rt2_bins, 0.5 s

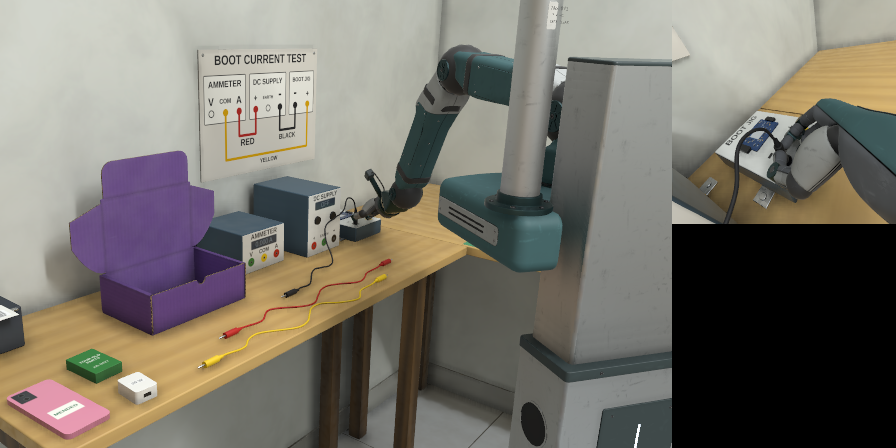R 792 104 51, 53 61 -59, 72 -69 -7, 1, tips 20 35 106, 18 56 110, 6 45 63. Base. Camera -821 677 544, 91 -30 -28, -30 -95 3

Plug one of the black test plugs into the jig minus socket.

0 128 128 128 128 128 128 235 126 109 138 123 151 143 128 128 128 128 128 128
